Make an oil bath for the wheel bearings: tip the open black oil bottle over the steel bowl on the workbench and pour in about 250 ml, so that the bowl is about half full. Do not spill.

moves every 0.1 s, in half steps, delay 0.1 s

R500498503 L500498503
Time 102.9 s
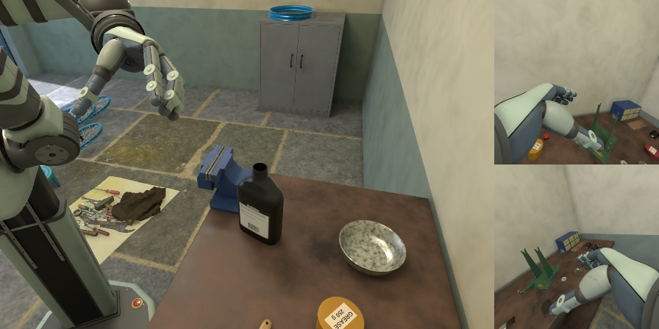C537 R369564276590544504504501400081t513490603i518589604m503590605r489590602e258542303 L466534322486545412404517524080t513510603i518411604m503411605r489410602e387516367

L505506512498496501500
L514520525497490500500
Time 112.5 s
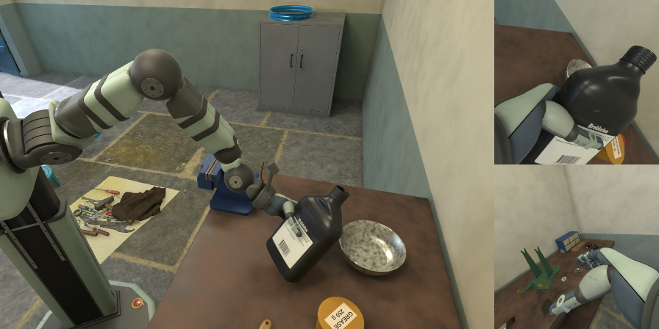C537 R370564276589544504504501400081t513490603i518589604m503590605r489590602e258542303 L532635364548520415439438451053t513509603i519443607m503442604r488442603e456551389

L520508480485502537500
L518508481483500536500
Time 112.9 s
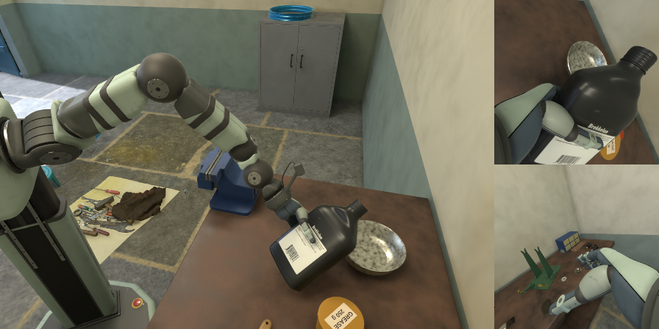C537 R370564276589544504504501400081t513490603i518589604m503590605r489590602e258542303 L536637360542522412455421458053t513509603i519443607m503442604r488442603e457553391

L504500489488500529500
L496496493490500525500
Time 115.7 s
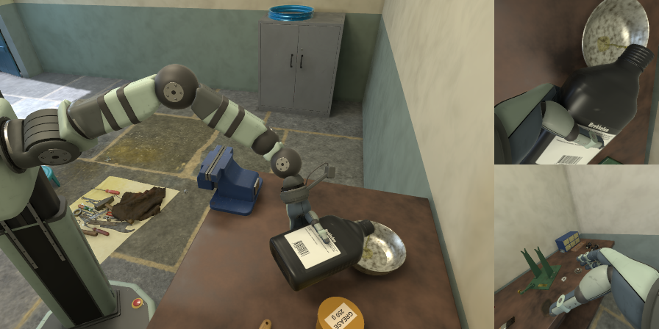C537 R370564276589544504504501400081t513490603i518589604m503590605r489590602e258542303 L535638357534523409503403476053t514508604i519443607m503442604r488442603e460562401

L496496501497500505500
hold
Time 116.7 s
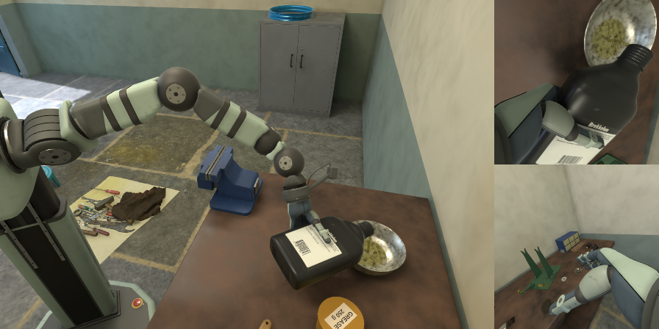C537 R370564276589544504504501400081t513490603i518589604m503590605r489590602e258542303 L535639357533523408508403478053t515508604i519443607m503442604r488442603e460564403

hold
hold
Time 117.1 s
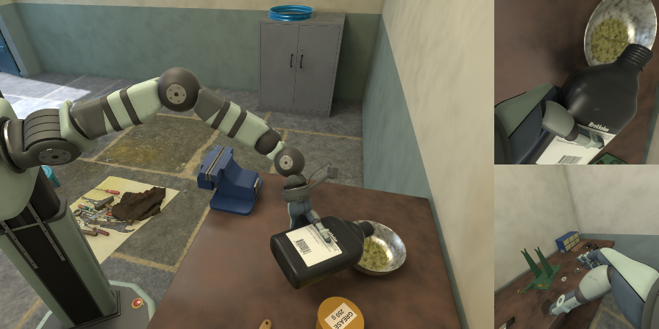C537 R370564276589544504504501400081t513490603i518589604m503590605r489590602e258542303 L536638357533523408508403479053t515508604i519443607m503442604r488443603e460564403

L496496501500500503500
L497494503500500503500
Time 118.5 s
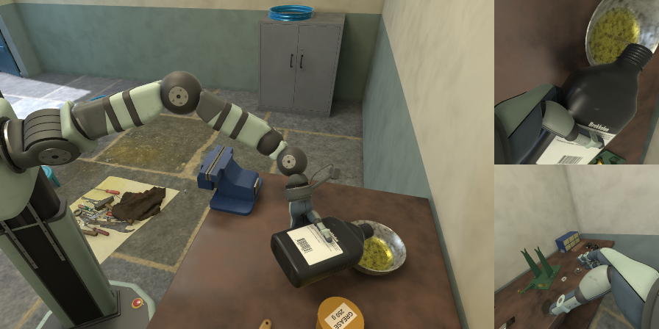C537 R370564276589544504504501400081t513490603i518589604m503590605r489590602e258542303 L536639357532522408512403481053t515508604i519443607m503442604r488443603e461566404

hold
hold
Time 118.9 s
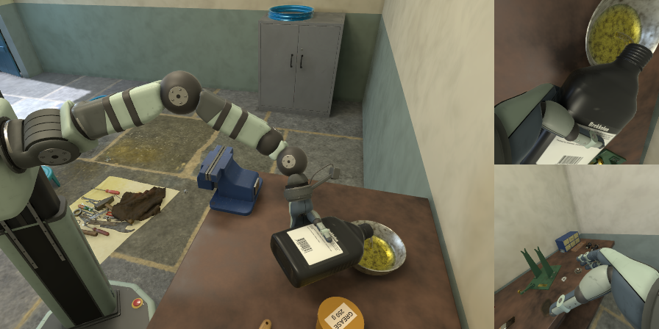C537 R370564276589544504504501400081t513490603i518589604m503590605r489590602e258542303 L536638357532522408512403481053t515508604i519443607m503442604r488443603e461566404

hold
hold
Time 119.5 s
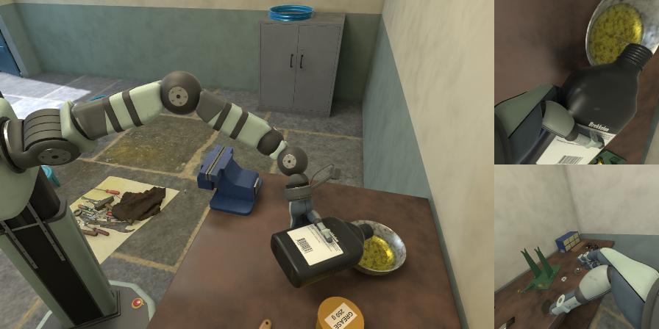C537 R370564276589544504504501400081t513490603i518589604m503590605r489590602e258542303 L536638357531523408513403480053t515508604i519443607m503442604r488443603e461566404

L496496501498500501500
hold
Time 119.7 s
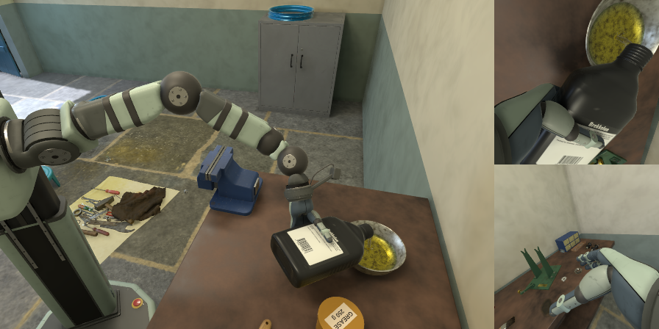C537 R370564276589544504504501400081t513490603i518589604m503590605r489590602e258542303 L536638357531523408513403480053t515508604i519443607m503442604r488443603e461567404

hold
hold
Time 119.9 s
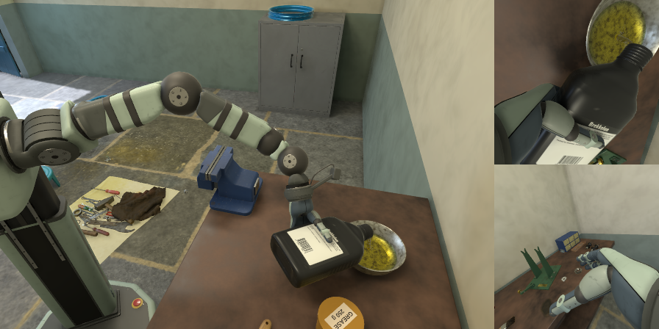C537 R370564276589544504504501400081t513490603i518589604m503590605r489590602e258542303 L535639357531523408514403481053t515508604i519443607m503442604r488443603e461567404

hold
L497496503498500501500
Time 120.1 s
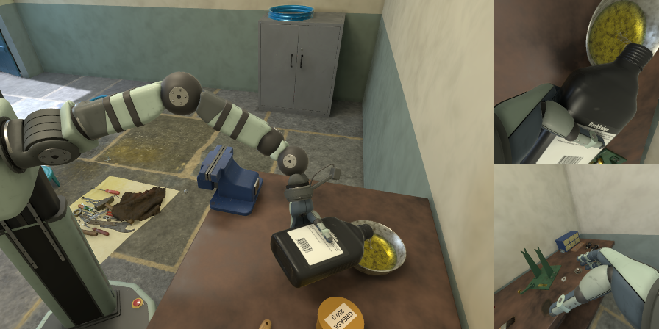C537 R370564276589544504504501400081t513490603i518589604m503590605r489590602e258542303 L535639357531523408514403481053t515508604i519443607m503442604r488443603e461567404

L497494503
hold
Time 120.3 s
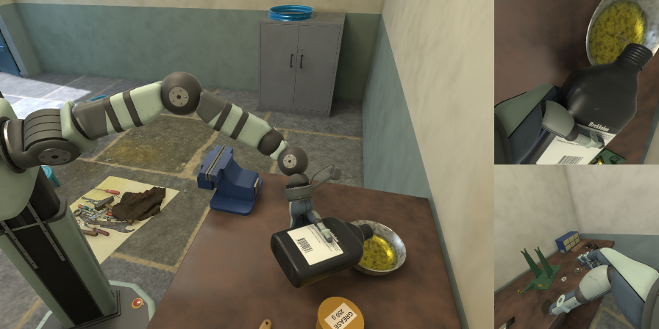C537 R370564276589544504504501400081t513490603i518589604m503590605r489590602e258542303 L535638357531522408514403481053t515508604i519443607m503442604r488443603e461567405

hold
hold
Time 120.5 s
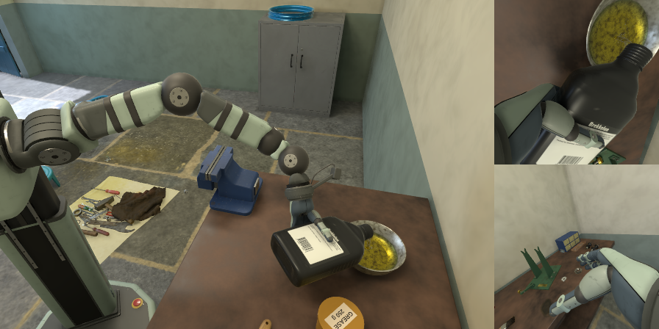C537 R370564276589544504504501400081t513490603i518589604m503590605r489590602e258542303 L536638357531522408515403482053t515508604i519443607m503442604r488443603e461567405

L497496500500500500500
hold
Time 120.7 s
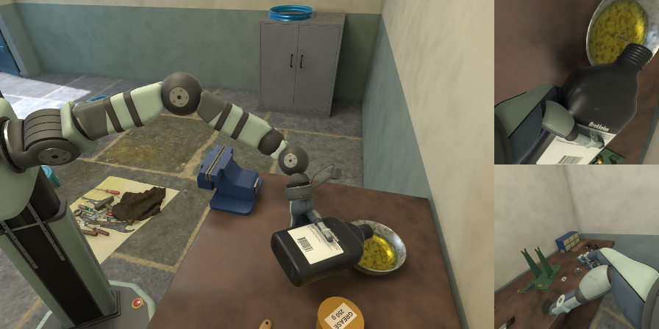C537 R370564276589544504504501400081t513490603i518589604m503590605r489590602e258542303 L536638357531522408515403482053t515508604i519443607m503442604r488443603e461567405

L496496501498500501500
hold
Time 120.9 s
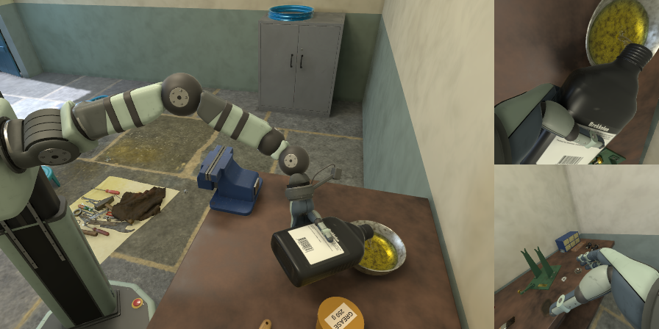C537 R370564276589544504504501400081t513490603i518589604m503590605r489590602e258542303 L536638357531522408515403482053t515508604i519443607m503442604r488443603e461568405

hold
hold
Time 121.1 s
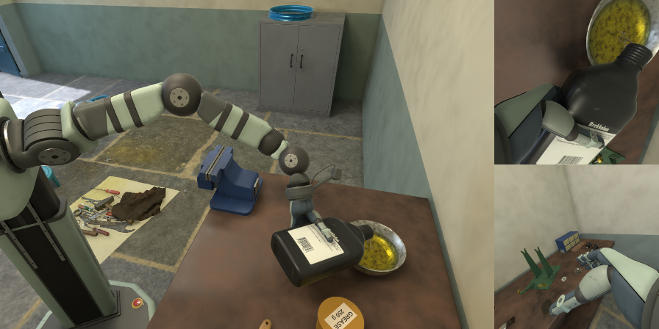C537 R370564276589544504504501400081t513490603i518589604m503590605r489590602e258542303 L536638357531522407516403482053t515508604i519443607m503442604r488443603e461568405

hold
L497494503500500500500
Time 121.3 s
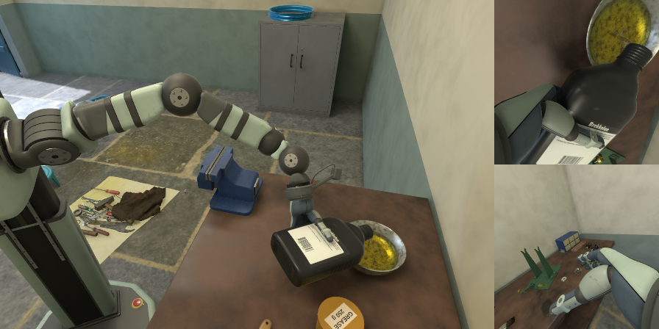C537 R370564276589544504504501400081t513490603i518589604m503590605r489590602e258542303 L536638357531522407516403482053t515508604i519443607m503442604r488443603e461568405

hold
hold
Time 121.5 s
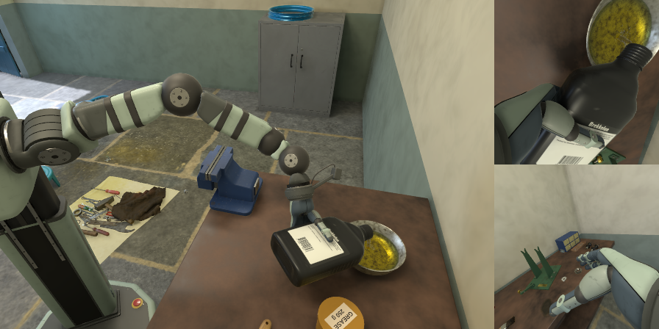C537 R370564276589544504504501400081t513490603i518589604m503590605r489590602e258542303 L536638357531522407516403482053t515508604i519443607m503442604r488443603e461568405

L496498501504500489500
L494498500509500477500
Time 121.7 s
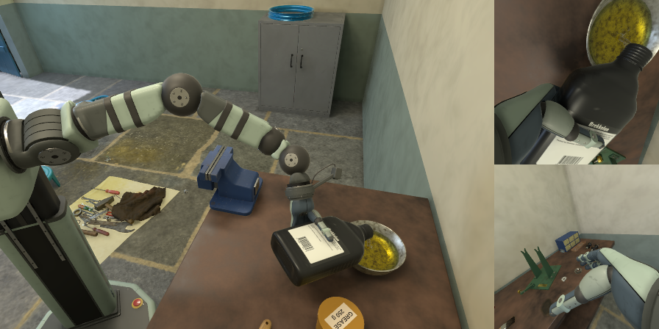C537 R370564276589544504504501400081t513490603i518589604m503590605r489590602e258542303 L536638357531522407516403482053t515508604i519443607m503442604r488443603e461568405

L494498500512500471500
L496496501512500471500e494468463
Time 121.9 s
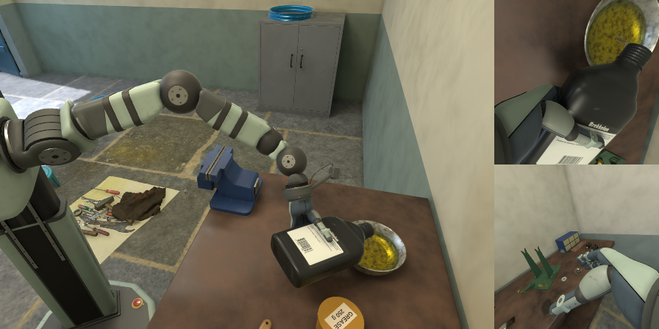C537 R370564276589544504504501400081t513490603i518589604m503590605r489590602e258542303 L536638357532522408509402480053t515508604i519443607m503442604r488443603e460565403

L498498504513500473500
R497498503 L501498504513500473500
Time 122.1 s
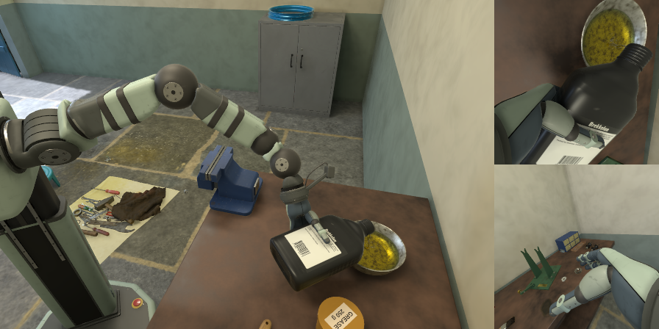C537 R370564276589544504504501400081t513490603i518589604m503590605r489590602e258543303 L536638357535523409498403475053t515508604i519443607m503442604r488443603e460561400

L502498506512500471500
L504500505512500471500
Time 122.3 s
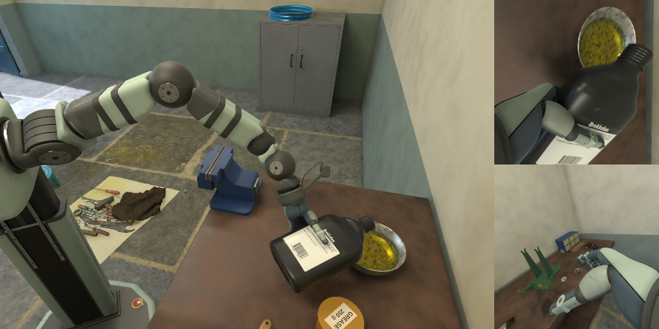C537 R370564276589544504504502400081t513490603i518589604m503590605r489590602e258542303 L536638357537524410489405471053t515508604i519443607m503442604r488443603e459558396

L503500503509500477500
L501498502505500485500
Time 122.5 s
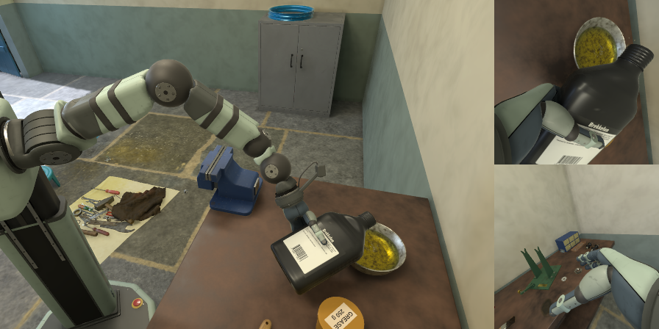C537 R370564276589544504504501400081t513490603i518589604m503590605r489590602e258542304 L537638357540523411477409466053t515508604i519443607m503442604r488443603e458557393

L500498503502500493500
hold
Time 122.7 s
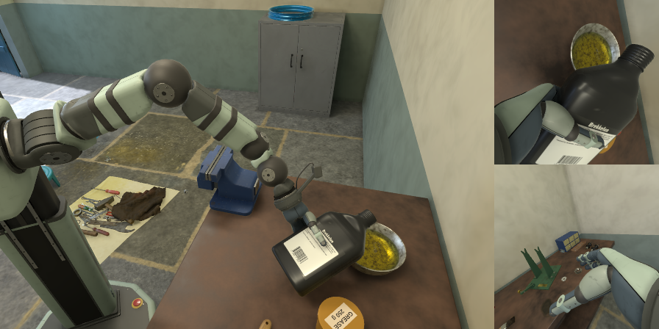C537 R370564276589544504504501400081t513490603i518589604m503590605r489590602e258542304 L538638358541523412473411464053t515508604i519443607m503442604r488443603e458556393

L496496501500500500500
L496496501
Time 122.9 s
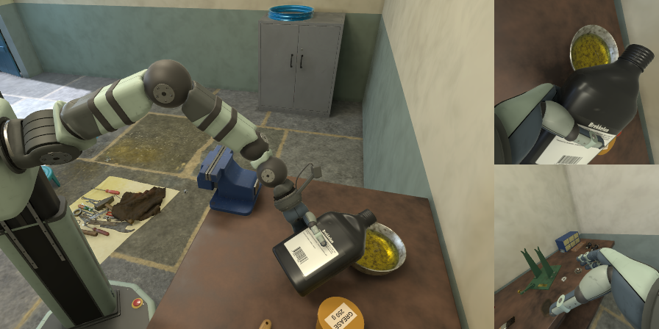C537 R370564276589544504504501400081t513490603i518589604m503590605r489590602e258542304 L538639358541523412472411464053t515508604i519443607m503442604r488443603e458557393

hold
hold
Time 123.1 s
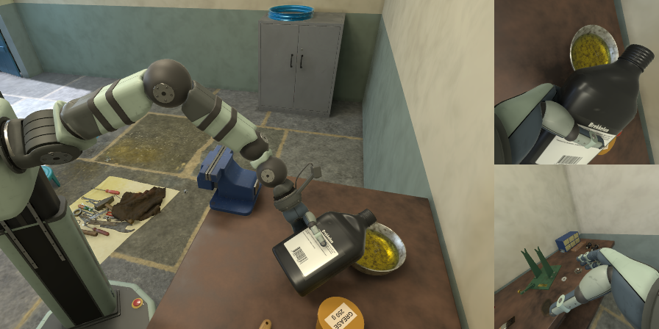C537 R370564276589544504504501400081t513490603i518589604m503590605r489590602e258542304 L538638358541523412472411464053t515508604i519443607m503442604r488443603e458556393

L498490501500500497500
L500482503503500492500
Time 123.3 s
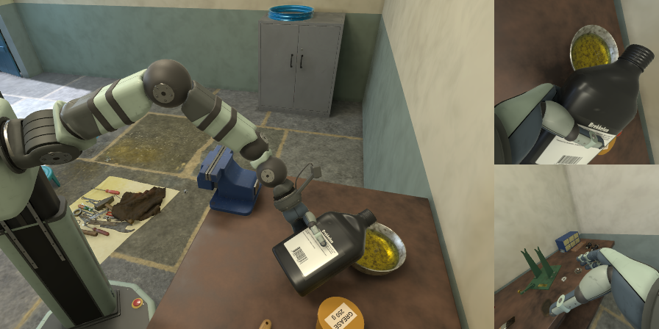C537 R370564276589544504504501400081t513490603i518589604m503590605r489590602e258542304 L538639358541523412472411464053t515508604i519443607m503442604r488443603e458556393

L503472503507500486500
L504464505508502482500
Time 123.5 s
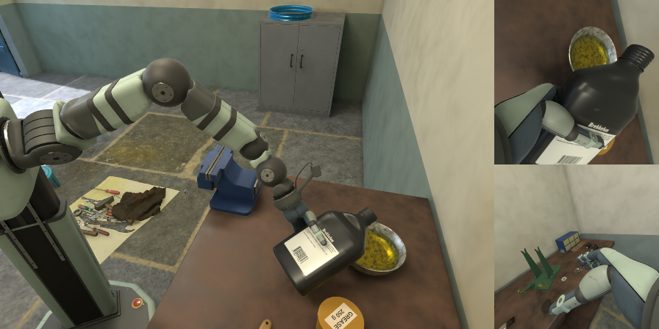C537 R370564276589544504504501400081t513490603i518589604m503590605r489590602e258542304 L538637358542523412469413462053t515508604i519443607m503442604r488443603e457554391

L499466508510502478500
L492476512512502474500
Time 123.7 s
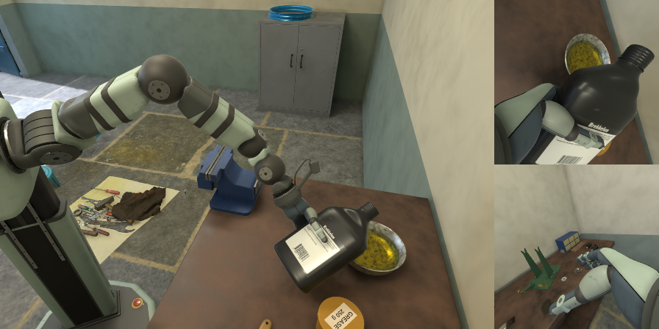C537 R370564276589544504504501400081t513490603i518589604m503590605r489590602e258542304 L539633358543523412462417460053t515508604i519443607m503442604r488443603e456552390

L483488517512500471500
L477494520512500468500
